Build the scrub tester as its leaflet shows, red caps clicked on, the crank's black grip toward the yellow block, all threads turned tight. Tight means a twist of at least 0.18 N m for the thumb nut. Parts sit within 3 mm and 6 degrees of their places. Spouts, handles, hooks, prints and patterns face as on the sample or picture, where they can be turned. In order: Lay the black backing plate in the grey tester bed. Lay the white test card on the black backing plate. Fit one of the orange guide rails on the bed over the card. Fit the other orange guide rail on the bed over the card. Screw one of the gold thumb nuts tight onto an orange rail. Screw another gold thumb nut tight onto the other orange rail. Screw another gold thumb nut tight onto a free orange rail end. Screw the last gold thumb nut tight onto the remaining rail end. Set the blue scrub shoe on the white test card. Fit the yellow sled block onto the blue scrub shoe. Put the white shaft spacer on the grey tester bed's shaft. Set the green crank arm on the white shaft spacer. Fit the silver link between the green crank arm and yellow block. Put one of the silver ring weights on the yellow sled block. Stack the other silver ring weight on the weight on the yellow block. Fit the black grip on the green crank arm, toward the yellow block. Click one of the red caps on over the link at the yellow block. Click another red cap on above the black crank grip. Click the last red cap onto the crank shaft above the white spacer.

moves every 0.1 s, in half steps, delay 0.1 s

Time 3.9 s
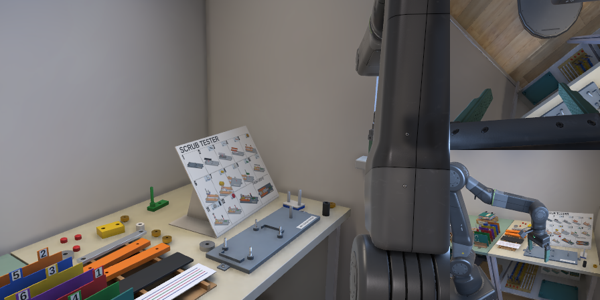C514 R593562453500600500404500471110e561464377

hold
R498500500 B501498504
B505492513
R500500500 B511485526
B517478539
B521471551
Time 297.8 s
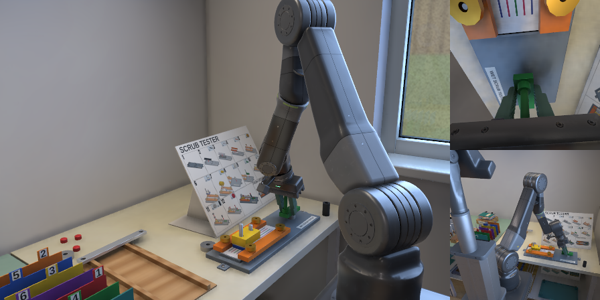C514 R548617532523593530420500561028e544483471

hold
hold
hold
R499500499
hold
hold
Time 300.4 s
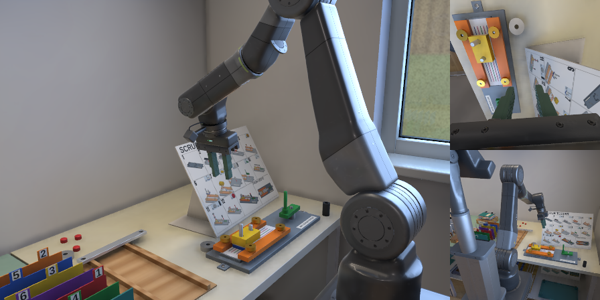C514 R496583509513598516420501560034e538472442

R405534462494500506500
R405534462493500507500
R405534462493500507500
R405534462494500506500
R405532462494498506500
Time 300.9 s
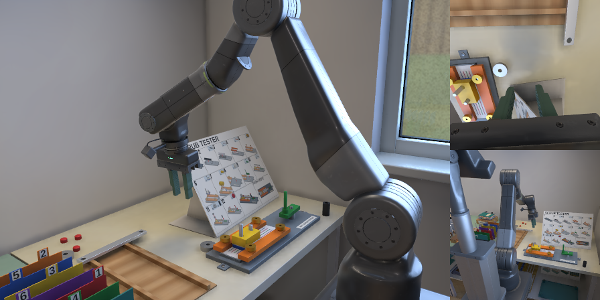C514 R470593499508599510420500560034e522479443

R404532463494498506500
R404532463493500507500
R405534462493500507500
R407532463494500506500
R410532466494498506500
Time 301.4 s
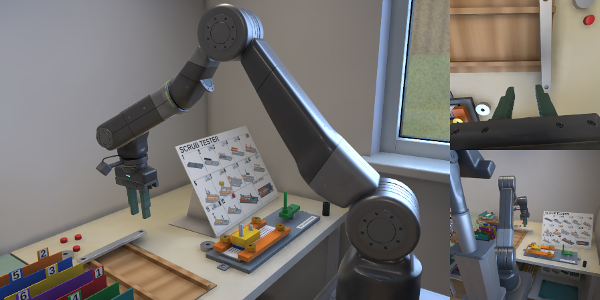C514 R443602489504600505419500559034e505490442

R414530467494498506500
R431524473496500504500
R451516479496500504500
R476506490
R494500497
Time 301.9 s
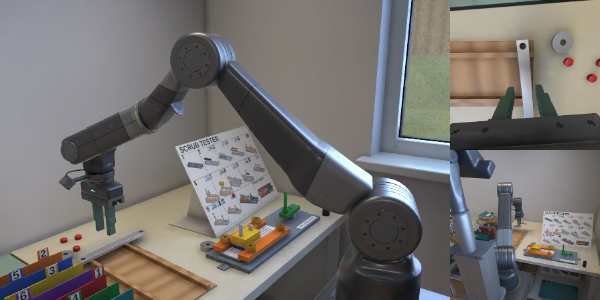C514 R424609482500600500419500559034e493502441

hold
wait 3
R504498501
hold
R504498501
hold
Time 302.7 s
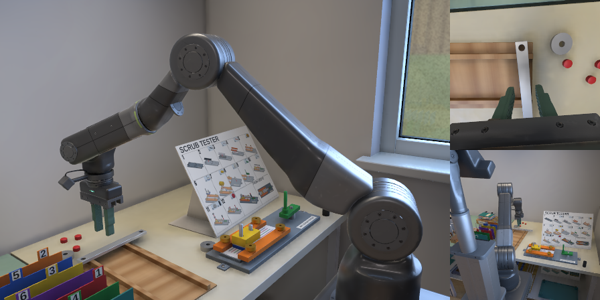C514 R424609482500600500419500559034e492503441

hold
R503514500
R503532500
R503544500
R501546499
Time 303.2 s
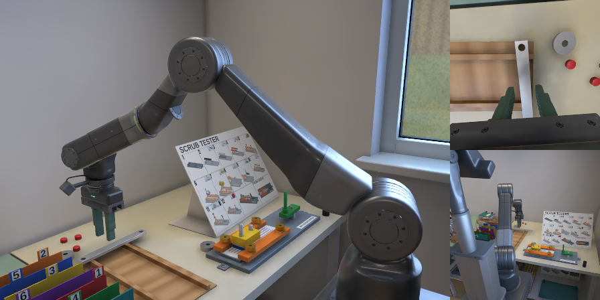C514 R424614482500600500419500559034e491504441

R501538499
R503526500
R503512500
hold
hold
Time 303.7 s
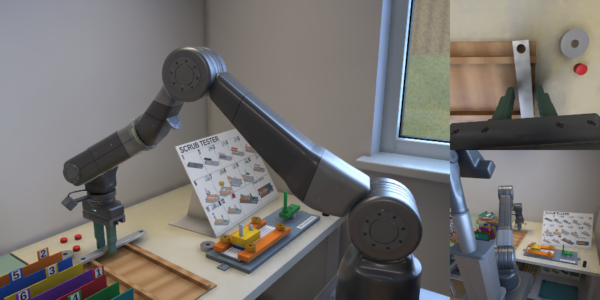C514 R424621482500600500419500559034e488508442

R501498499500500500466
hold
R501498501
hold
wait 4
R507482499
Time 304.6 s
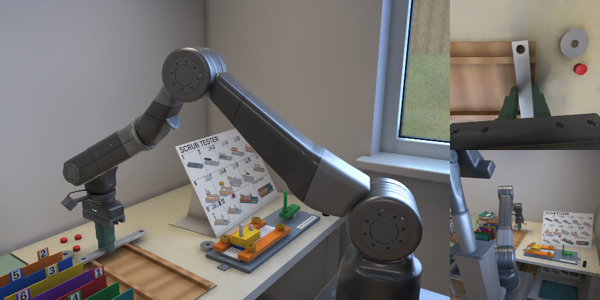C514 R424621482500600500419500559022e488509442

R517466497
R545460494
R574464492500502500500
R592460487
R598458487
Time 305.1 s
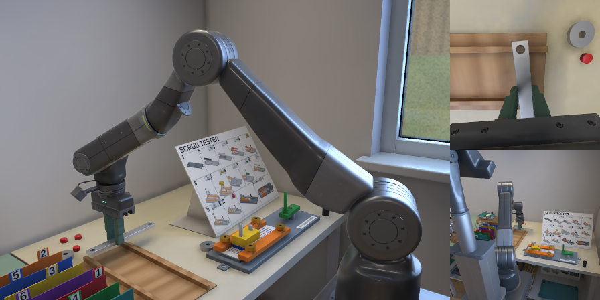C514 R433614481500600500419500559022e495499441

R600458487
R602460492
R602462497500502497500
R603466504
R603470513
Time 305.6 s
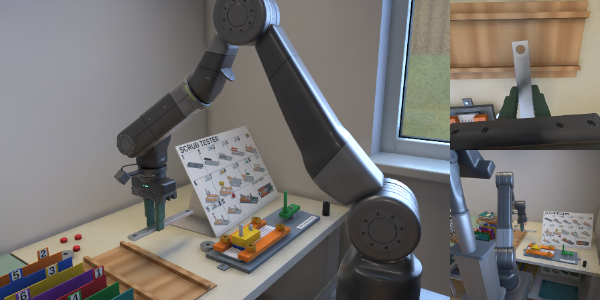C514 R460604478500600500420500560022e515482438

R603472521
R600476530
R598482538501500499500
R595486547
R595488552501502499500
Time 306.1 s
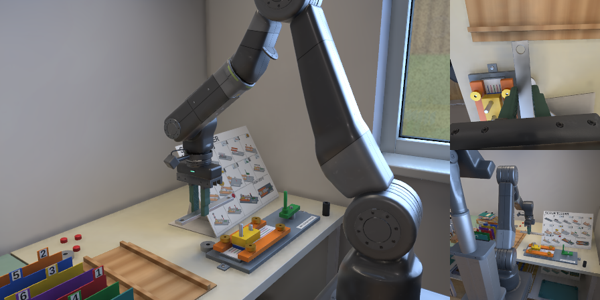C514 R487597485500600500420500560022e532473438

R593492554
R592492555
R586492552
R579494548
R565496540
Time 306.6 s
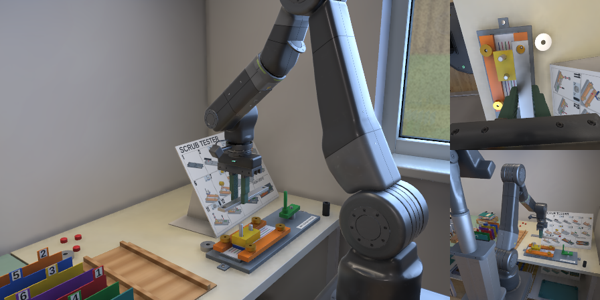C514 R512595499500600500420500561022e544470443

R547496530
R524496516
hold
hold
hold
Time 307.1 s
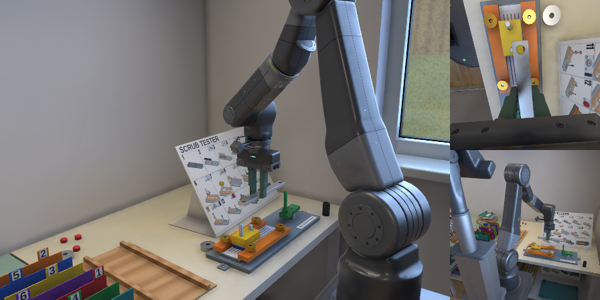C514 R523595506501600501420500561022e548470446

hold
hold
R500500497
R499500496
hold
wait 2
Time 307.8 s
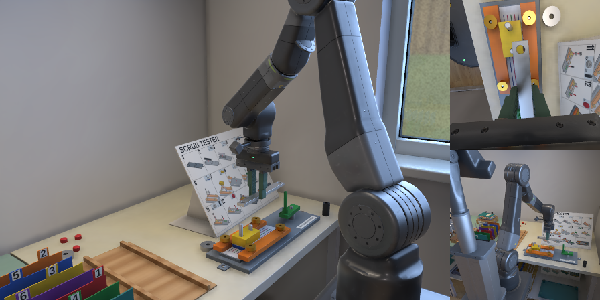C514 R522595506501600501420500561022e547470446

R511500492
R523504483
R523510483501500499500
R516514487
R507514493
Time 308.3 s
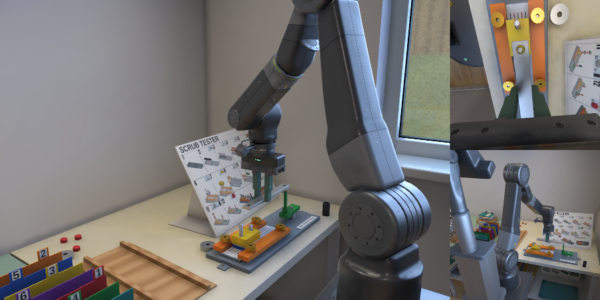C514 R526596503501600501420500561022e549470444

R501510496
R500510497
R501514499
R504524501
R504532504
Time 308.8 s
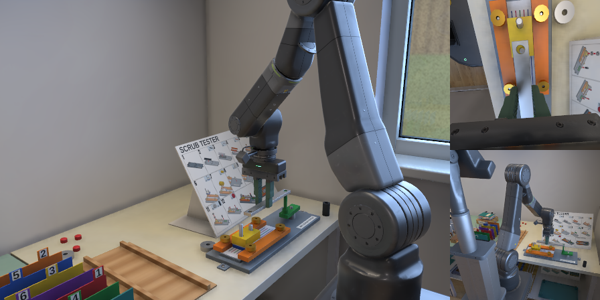C514 R527601503501600501420500561022e547471446

R504534504
R503528503
R501520501
R500516500
R501518499
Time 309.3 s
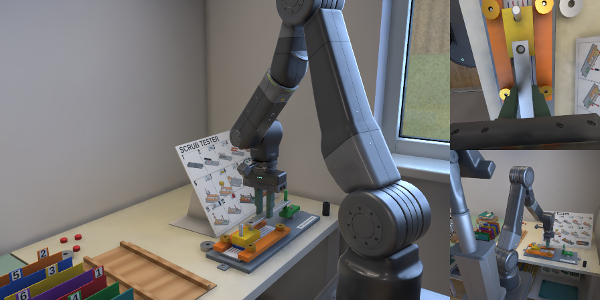C514 R527609504501600501420500561022e543474453

R501518499
R501512499
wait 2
R501500499
R501500499501500499510
hold
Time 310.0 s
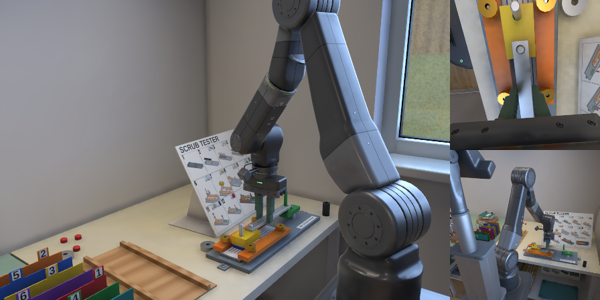C514 R527612504501600501421500561022e542475455

hold
hold
hold
hold
R494486497503504500500
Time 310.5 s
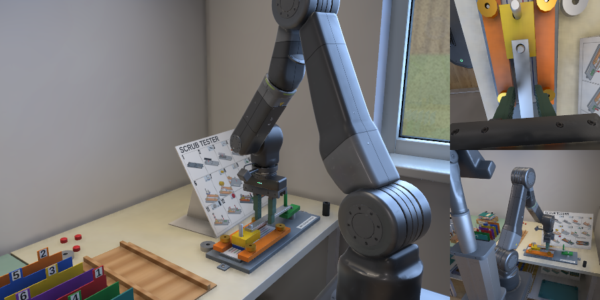C514 R527612504501600501421500561032e541476455

R487474496501510501500
R475470494500518500500
R462474493500528500522
R452478489500532500500
R448480487499534501500
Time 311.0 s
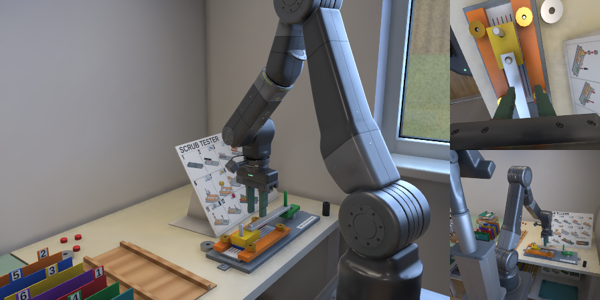C514 R521606503501600502432500573034e542474451

R448484487500536503500
R448488484501536501500
R446490483500534500500
R448492482499534501500
R449498480500536503500
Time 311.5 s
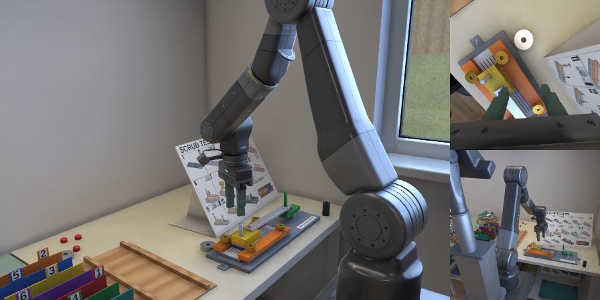C514 R506602499501600501459500591054e537474447

R449504477499536501500
R449510477499534501500
R453516479500534500500
R465530482500536500500
R473542487500536503500
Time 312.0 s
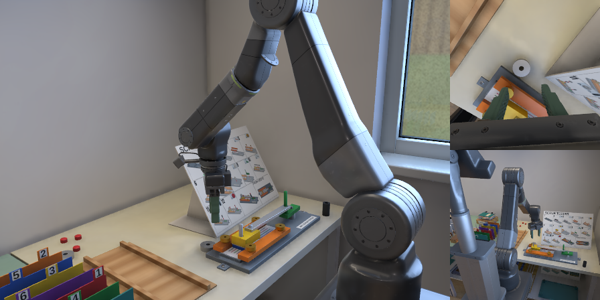C514 R492605493501600500492500600054e530476445

R483548491500532503500
R492546494500530500500
R496540496500524500500
R500530497501518501500
R501516499
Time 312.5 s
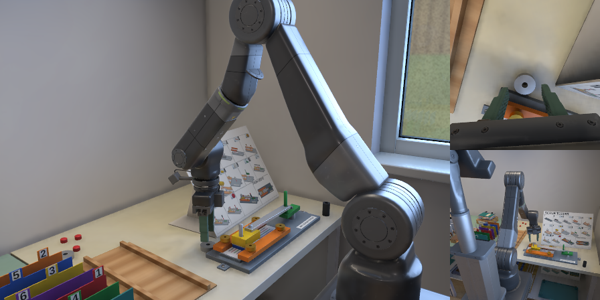C514 R488618492501600500520500598054e520482449

hold
R501498499499500501500
R501498499
R501498499500500500500
hold
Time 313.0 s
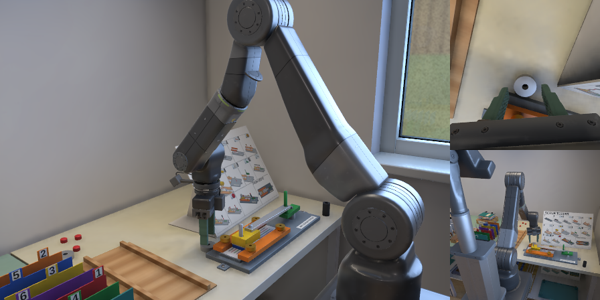C514 R489619492500600500522500597054e519483450

R501502499500500500497
R501514499
R501526499
R501528499
R503524500
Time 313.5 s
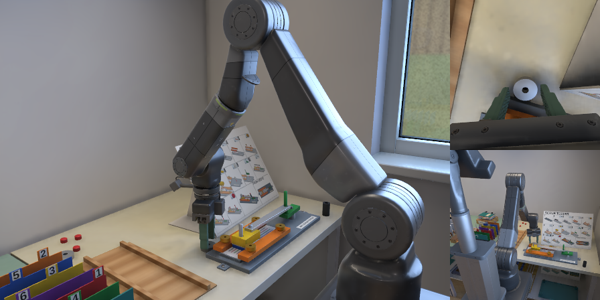C514 R489623491500600500522500597051e518485452

R503512500
hold
hold
R501500499500500500460
R501500499500500500460
R501498499500500500460
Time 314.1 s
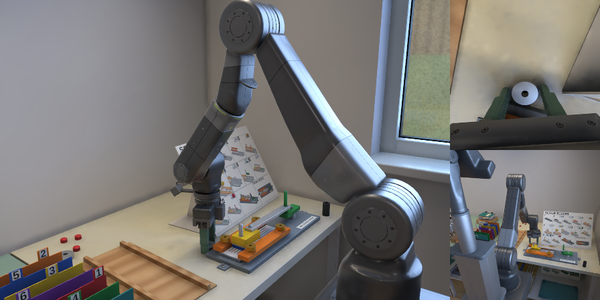C514 R489626492500600500522500597046e516487453

R501498499500500500460
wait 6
R501482499501498501500
R501464499501496501500
R504444496500490500500
R508430494499484499500
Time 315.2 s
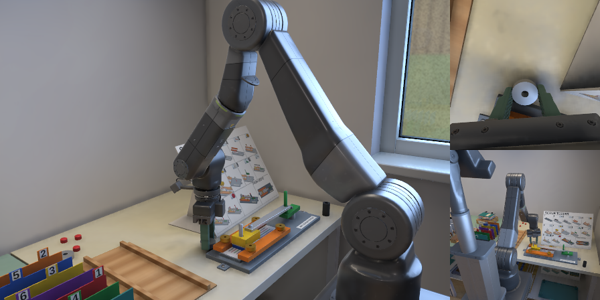C514 R489622492500600500521500598040e518485451

R520418492500482500500
R530414487500480500500
R544420479500478500500
R557432472500478500500
R564448470500480500500
